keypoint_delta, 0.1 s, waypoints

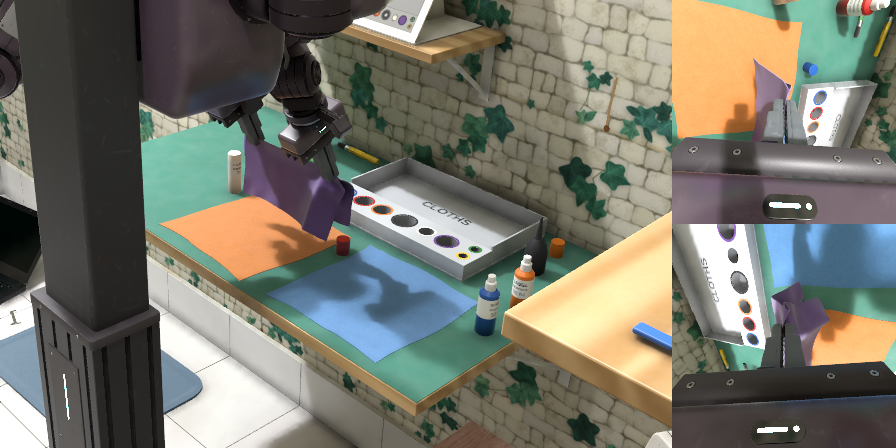R 22 675 1430, 30 91 30, -64 42 -64, 2. L -111 675 1564, 30 91 29, 65 -42 64, 2. Base. Camera 852, 2 48 88, 100 -5 0

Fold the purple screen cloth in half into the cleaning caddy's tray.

R499500501499502497505498502 L499500500498502498504498504 B501474501
